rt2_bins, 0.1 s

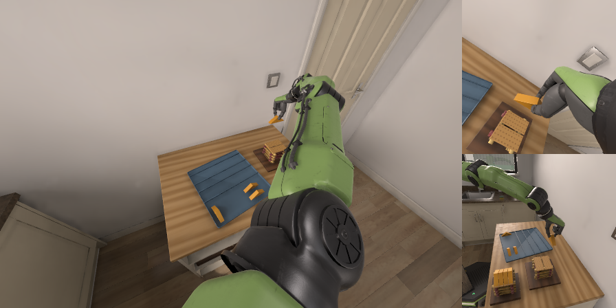R 346 -788 294, -1 5 -100, 89 -46 -3, 8, tips 16 30 125, 16 61 126, 7 45 64, -10 42 58. Base. Head -52 46. Camera 99 -64 750, 43 -55 -72, -79 -61 0

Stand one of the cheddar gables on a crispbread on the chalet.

0 127 128 124 127 128 128 255 128 128 128 128 128 128 128 128 128 128 128 128 128 128 128 128 128
